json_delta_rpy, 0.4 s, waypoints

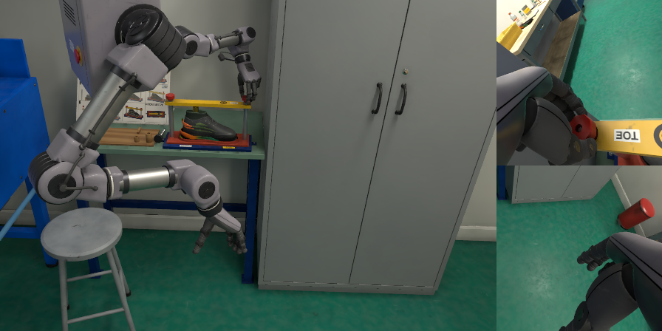R 143 -299 883, -28 -9 -96, 96 6 -29, 96, tips 15 -12 123, 26 105 124, 5 106 125, -16 106 122, -40 102 103. L 598 349 994, 0 0 -100, -3 100 0, 28, tips 17 -25 124, 22 -68 125, 5 -69 125, -12 -43 56, -28 -40 51. Base. Camera -267 -1127 1691, 44 74 -51, 87 -50 4

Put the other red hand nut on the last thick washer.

{"right": {"position": {"x": 0.0, "y": -0.2, "z": 0.1}, "thumb": {"thumb_x": 0.0, "thumb_y": 0.1, "thumb_z": 0.0}, "index": {"index_x": 0.0, "index_y": -0.1, "index_z": 0.0}}, "left": {"position": {"x": 0.8, "y": -0.9, "z": 0.3}, "rotation": {"roll": 0.0, "pitch": 0.0, "yaw": 1.2}, "grip": 0.33, "thumb": {"thumb_x": -0.8, "thumb_y": 2.2, "thumb_z": 0.2}, "index": {"index_x": 0.0, "index_y": -1.0, "index_z": 0.0}, "middle": {"middle_x": 0.0, "middle_y": -2.3, "middle_z": 0.2}, "ring": {"ring_x": 0.0, "ring_y": 1.3, "ring_z": 1.3}, "little": {"little_x": 0.1, "little_y": 0.4, "little_z": 1.3}}, "base": {"forward": 0.1, "left": -0.2, "turn_left": 0.0}}
